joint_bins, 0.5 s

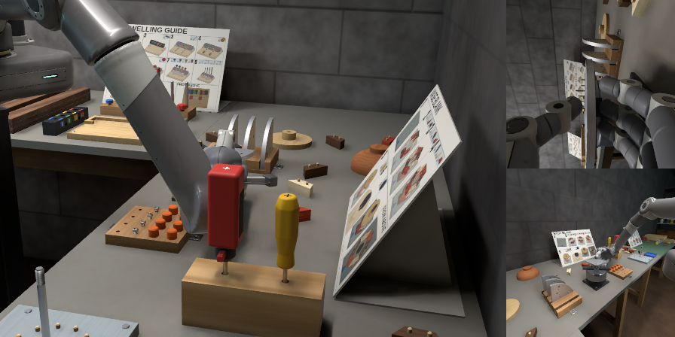R joints 10 78 17 72 7 116 -5, 534 233 108, -55 83 -7, 3 -7 -100, 20, tips 0 -22 176, 30 19 178, 0 21 178, -30 21 177. Torso joints 786. Camera 1241 -630 478, -57 76 -33, 80 61 3

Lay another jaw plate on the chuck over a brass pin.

134 126 126 131 131 127 127 35 128 128 128 128 129 128 128 127 128 128 128 128 128
